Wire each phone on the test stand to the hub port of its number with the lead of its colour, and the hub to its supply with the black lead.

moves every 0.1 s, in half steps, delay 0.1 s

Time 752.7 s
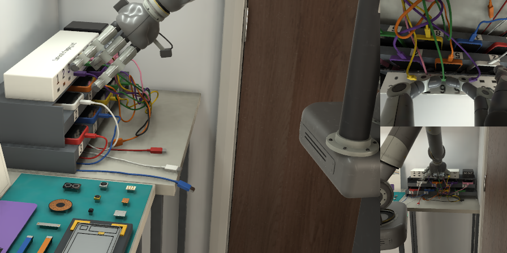C523 R453604577428570499498497400009t500483658i530614665m500515661r470611668e584501569

R484502501498496501500t500516491i500492505
Ri500492505
Ri500492505
Ri500492504r500502499
Ri500492504
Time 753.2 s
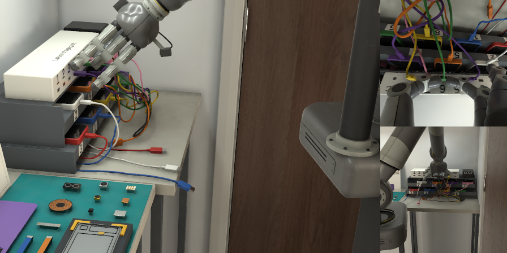C523 R453603577428569498499496400009t500483658i530602672m500515661r470606672e585502571

Ri500493504
hold
hold
hold
hold
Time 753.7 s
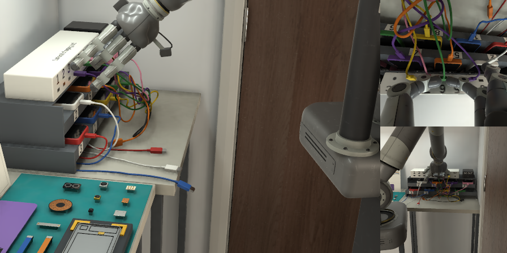C523 R453603577428569498499496400009t500483658i530595676m500515661r470608670e585502571

hold
R493500500t500510495m500484492
R500500500t500502499m500497499
R500500500t500499500m500501500
R502500499t500497500m500503500
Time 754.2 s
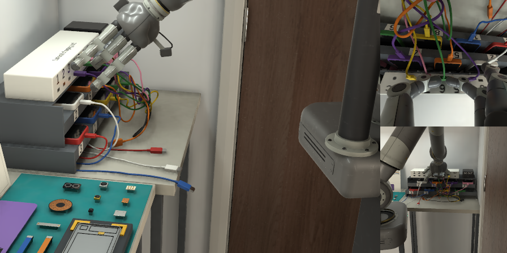C523 R453603577428569498500496400009t500483658i530595676m500515661r470608670e586502571

R504494500t500496500m500504500
R509488499501500497500t500495500m500505500
R513480499501502487500t500497500i500511494r500506496
R517474497501504476500i500517491m500502499r500509494e485468431
R518474496502508473500i500517490m500500499e483468423
